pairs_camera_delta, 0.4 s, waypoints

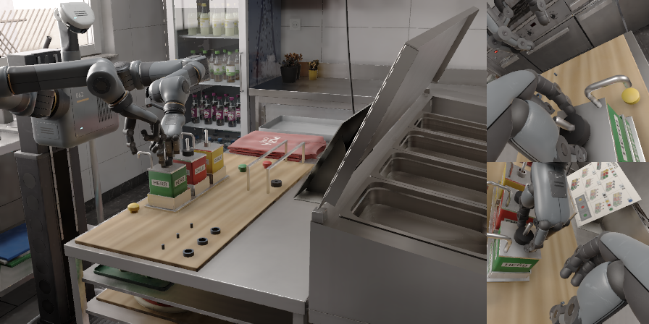R -270 -39 1487, -1 95 30, 88 -14 46, 36, tips 17 21 124, 26 73 125, 6 73 125, -13 40 66. L -225 -7 1635, 2 95 32, 7 -33 94, 26, tips 16 -17 124, 26 -74 125, 6 -45 63, -13 -42 58. Base. Camera 649, -2 -95 -31

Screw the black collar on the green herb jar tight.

R: position x=+0 y=+1 z=-1 grip=+1 thumb thumb_x=+0 thumb_y=+1 thumb_z=+0 index index_x=+0 index_y=+0 index_z=+0 middle middle_x=+0 middle_y=+0 middle_z=+0 ring ring_x=+0 ring_y=+0 ring_z=+0 | L: position x=+0 y=-1 z=+1 rotation rx=-1.4 ry=-44.2 rz=-14.9 grip=+1 thumb thumb_x=+1 thumb_y=+1 thumb_z=+0 index index_x=+0 index_y=-1 index_z=+0 middle middle_x=+0 middle_y=+1 middle_z=+10 ring ring_x=+0 ring_y=+2 ring_z=+9 | base forward=+0 left=+0 turn_left=+0.0
